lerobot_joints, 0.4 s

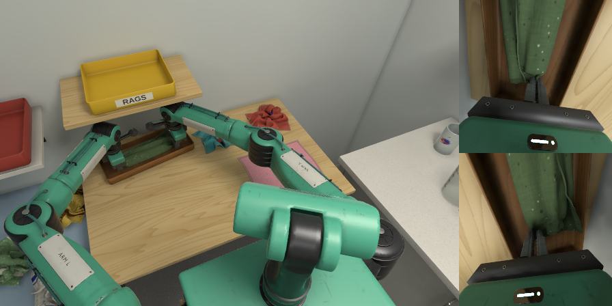R joints 85 -5 -86 33 79 -79 -60, 810 17 20, 16 2 -99, 98 14 16, 7. L joints 89 31 -96 66 85 -77 -46, 776 254 21, 16 3 -99, -98 -15 -16, 3. Torso joints 623. Base. Camera -68 157 921, 61 -27 -74, -39 -92 1
{"right_j1.pos": 84.5, "right_j2.pos": -4.7, "right_j3.pos": -86.3, "right_j4.pos": 32.6, "right_j5.pos": 79.0, "right_j6.pos": -79.5, "right_j7.pos": -60.4, "right_grip.pos": 6, "left_j1.pos": 88.7, "left_j2.pos": 31.0, "left_j3.pos": -96.2, "left_j4.pos": 65.5, "left_j5.pos": 85.0, "left_j6.pos": -76.7, "left_j7.pos": -45.7, "left_grip.pos": 3, "t1.pos": 623.2, "forward.pos": 0.0, "left.pos": 0.0, "turn_left.pos": 0.0}

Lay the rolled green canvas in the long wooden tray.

{"right_j1.pos": 84.9, "right_j2.pos": -0.5, "right_j3.pos": -87.1, "right_j4.pos": 41.8, "right_j5.pos": 75.8, "right_j6.pos": -75.9, "right_j7.pos": -55.2, "right_grip.pos": 6, "left_j1.pos": 89.4, "left_j2.pos": 33.3, "left_j3.pos": -96.6, "left_j4.pos": 70.7, "left_j5.pos": 80.6, "left_j6.pos": -73.2, "left_j7.pos": -41.8, "left_grip.pos": 0, "t1.pos": 623.2, "forward.pos": 0.0, "left.pos": 0.0, "turn_left.pos": 0.0}
